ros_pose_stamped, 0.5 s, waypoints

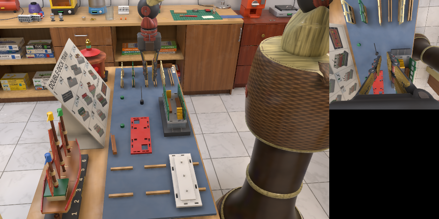R 603 -29 141, 0 0 -100, -96 -26 0, 18. Base. Camera 362 1057 711, 13 -82 -56, -99 -17 1
pose: {position: {x: 0.6035, y: -0.0288, z: 0.1411}, orientation: {x: 0.795, y: -0.607, z: 0.000, w: 0.001}}
gripper: {position: 0.0180}
base: {forward: 0.0000, left: 0.0000, turn_left: 0.000}

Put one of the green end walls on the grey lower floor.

pose: {position: {x: 0.6935, y: -0.1354, z: 0.1253}, orientation: {x: 0.795, y: -0.607, z: 0.005, w: 0.002}}
base: {forward: 0.0002, left: 0.0000, turn_left: 0.000}
